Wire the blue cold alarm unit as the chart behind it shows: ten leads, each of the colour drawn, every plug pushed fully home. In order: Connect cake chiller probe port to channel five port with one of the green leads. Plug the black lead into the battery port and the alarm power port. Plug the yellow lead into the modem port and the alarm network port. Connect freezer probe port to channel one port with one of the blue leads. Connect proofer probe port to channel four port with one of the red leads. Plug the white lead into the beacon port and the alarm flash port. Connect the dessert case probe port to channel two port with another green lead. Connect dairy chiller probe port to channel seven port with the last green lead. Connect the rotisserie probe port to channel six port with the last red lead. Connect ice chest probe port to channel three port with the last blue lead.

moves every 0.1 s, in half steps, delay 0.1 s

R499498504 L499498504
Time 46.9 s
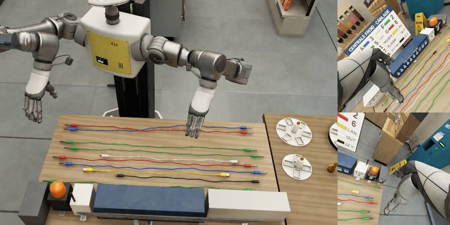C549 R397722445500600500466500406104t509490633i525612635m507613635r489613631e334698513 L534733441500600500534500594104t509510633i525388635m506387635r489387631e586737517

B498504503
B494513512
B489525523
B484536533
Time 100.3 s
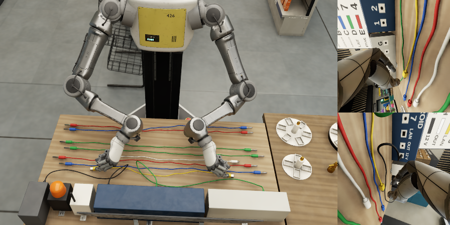C549 R434801433417556493508500400013t515530634i517571635m507547580r489543571e404763513 L574801428582556485518500598012t515470635i517429635m507453580r489456571e599773522

hold
hold
hold
R496512502e498498498 L500512504
R494528504500498500500 L500526504
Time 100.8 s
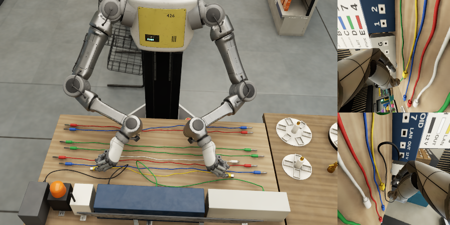C549 R434801433417556493508500400013t515530634i517571635m507547580r489543571e403763514 L573801428582556485518500598012t515470635i517429635m507453580r489456571e599773521

R496532504 L500532502
R498530502 L500530502
R500524502 L500524502
R500516502 L500516502
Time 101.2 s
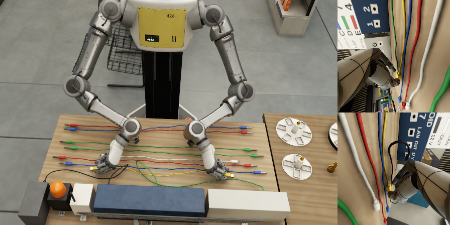C549 R433807433417556493509500400013t515530634i517571635m507547580r489543571e404765515 L573807428582556485518500598012t515470635i517429635m507453580r489456571e598775523

hold
R500504502
Rt500501500 Lt500498500i500501500
Rt501504500i500497500 Lt501494500i500504500
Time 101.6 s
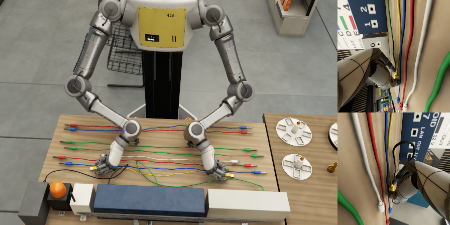C549 R433809433417556492509500400012t515531634i517571635m507547580r489543571e404766515 L573809428582556485518501598012t515470634i516429635m507453580r489456571e597775523

hold
Ri500496500 Lt501493499i500505500
Rt501505500i500496500 Lt502492499i501506500
Ri500496500 Lt501496499i501506500
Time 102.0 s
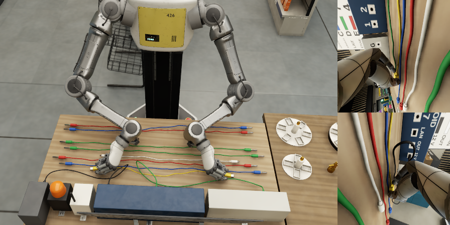C549 R433809433417556492509500400010t515532634i517569635m507547580r489543571e404766515 L573809428582556485518500598011t515469635i516431636m507453580r489456571e597775523

Rt501505500i501496500 Li501507499
Rt501507499i500495500 Li501508499
Rt501502499i501495500 Li501508499
Ri501494500 Lt501496499i501508499
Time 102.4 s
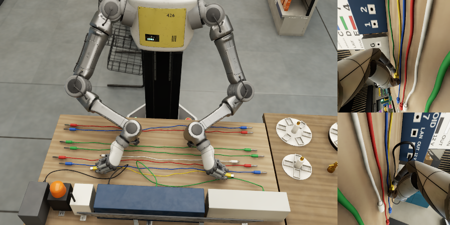C549 R433809433417556492509500400008t515532635i517565636m507547580r489543571e404766515 L573809428582556485518500598009t515469635i517435636m507453580r489456571e597775523

Ri501493499 Li501508499
Ri501493500 Li501506499
Rt500502500i501492499 Lt502488497i502510496m500500499
Lt501495499i501506498m500500501
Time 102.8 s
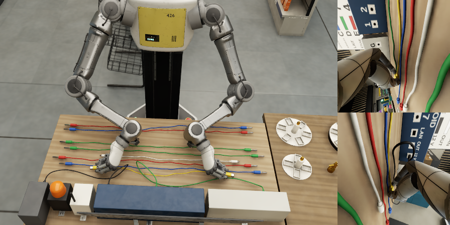C549 R433809433417556492509500400007t515531635i517562636m507547580r489543571e404766515 L573809428582556485518501598008t515470635i517438637m507453580r489456571e597775523

Rt501509498i502490497 Lt501486496i502515495m500500499r500500499
Rt502519495i503481493m500500497r500501497 Lt502477493i504523491m500500496r500500497
Rt503528491i505473488r500500497 Lt503472490i505528487m500500496
Rt503529490i505472487m500500496r500500497 L500508504t503472490m500500497r500500497
